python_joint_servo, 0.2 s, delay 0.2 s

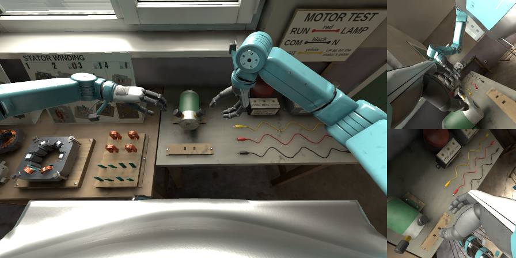R joints 58 27 -58 101 65 -106 154, 445 -93 978, -1 64 -77, -8 -76 -64, 52, tips 15 14 124, 23 80 125, 7 80 125. L joints 75 49 -102 81 -6 55 61, 442 126 978, 0 -64 -77, 10 76 -64, 52, tips 15 -13 124, 24 -80 126, 6 -80 125. Torso joints 378. Base. Head 0 60. Camera 112 0 1417, 50 0 -87, 0 -100 0
right.servo_j([1.020, 0.480, -1.011, 1.762, 1.129, -1.851, 2.696])
right.gripper.move(0.052)
right.move_thumb(0.015, 0.014, 0.124)
right.move_index(0.023, 0.080, 0.125)
right.move_middle(0.007, 0.080, 0.125)
left.servo_j([1.309, 0.851, -1.788, 1.409, -0.106, 0.964, 1.056])
left.gripper.move(0.052)
left.move_thumb(0.015, -0.013, 0.124)
left.move_index(0.024, -0.080, 0.126)
left.move_middle(0.006, -0.080, 0.125)
torso.move(0.378)
base.move(0.000, 0.000, 0.000)
head.move(-0.002, 1.048)

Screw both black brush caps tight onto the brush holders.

finish()
